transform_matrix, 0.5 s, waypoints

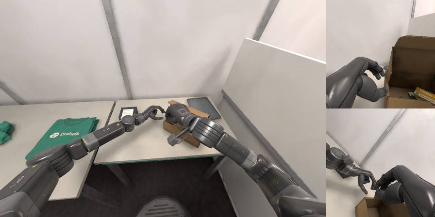R 427 -65 258, 46 20 -86, 80 33 50, 0, tips 16 44 122, 25 52 125, 6 52 125, -10 42 60, -22 40 55. L 569 -38 135, 10 -81 -57, -86 21 -46, 26, tips 15 -27 125, 24 -67 125, 6 -68 125, -10 -40 66, -22 -39 60. Base. Camera 80 -7 644, 73 -6 -68, -8 -100 0
right matrix: -0.385 0.798 0.464 0.427 0.923 0.331 0.198 -0.065 0.004 0.504 -0.864 0.258; gripper: 0.000; thumb: 0.016 0.044 0.122; index: 0.025 0.052 0.125; middle: 0.006 0.052 0.125; ring: -0.010 0.042 0.060; little: -0.022 0.040 0.055
left matrix: -0.494 -0.863 0.102 0.569 -0.543 0.214 -0.812 -0.038 0.679 -0.457 -0.575 0.135; gripper: 0.026; thumb: 0.015 -0.027 0.125; index: 0.024 -0.067 0.125; middle: 0.006 -0.068 0.125; ring: -0.010 -0.040 0.066; little: -0.022 -0.039 0.060
base: 0.000 0.000 0.000

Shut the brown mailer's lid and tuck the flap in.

right matrix: -0.385 0.798 0.464 0.428 0.923 0.331 0.197 -0.065 0.004 0.504 -0.864 0.257; thumb: 0.016 0.045 0.122; index: 0.024 0.050 0.124; middle: 0.006 0.051 0.125; ring: -0.010 0.042 0.059; little: -0.021 0.040 0.055
left matrix: -0.115 -0.943 0.312 0.549 -0.346 -0.256 -0.903 -0.049 0.931 -0.211 -0.297 0.132; thumb: 0.015 -0.026 0.125; middle: 0.006 -0.067 0.125
